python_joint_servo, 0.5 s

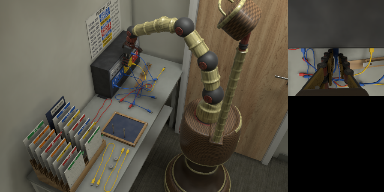R joints 26 19 20 83 7 47 -20, 650 -278 1008, 22 -1 -98, -18 -98 -3, 13. Torso joints 166. Camera 166 1292 2308, 15 -69 -71, -98 -22 0
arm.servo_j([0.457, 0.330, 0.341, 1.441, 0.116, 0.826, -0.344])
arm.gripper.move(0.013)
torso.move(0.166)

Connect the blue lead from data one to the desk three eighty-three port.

arm.servo_j([0.459, 0.321, 0.346, 1.450, 0.125, 0.807, -0.355])
arm.gripper.move(0.024)
